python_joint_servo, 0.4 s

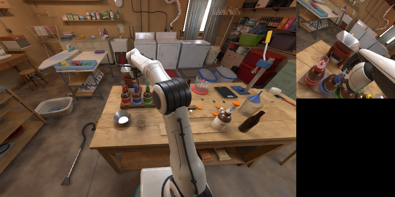R joints -19 30 67 -29 57 10, 782 229 277, -1 1 -100, 100 0 -1, 26, tips 22 41 176, 34 86 178, 8 90 178, -14 61 79, -31 60 72. Torso joints 573. Base. Camera 25 153 747, 75 -4 -66, -5 -100 0
arm.servo_j([-0.331, 0.524, 1.167, -0.509, 0.990, 0.177])
arm.gripper.move(0.026)
arm.move_thumb(0.022, 0.041, 0.176)
arm.move_index(0.034, 0.086, 0.178)
arm.move_middle(0.008, 0.090, 0.178)
arm.move_ring(-0.014, 0.061, 0.079)
arm.move_little(-0.031, 0.060, 0.072)
torso.move(0.573)
base.move(0.000, 0.000, 0.000)

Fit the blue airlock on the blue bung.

arm.servo_j([-0.330, 0.523, 1.151, -0.511, 1.015, 0.163])
arm.gripper.move(0.031)
arm.move_thumb(0.022, 0.038, 0.176)
arm.move_index(0.034, 0.090, 0.177)
arm.move_middle(0.008, 0.093, 0.178)
arm.move_ring(-0.014, 0.062, 0.078)
arm.move_little(-0.030, 0.060, 0.072)
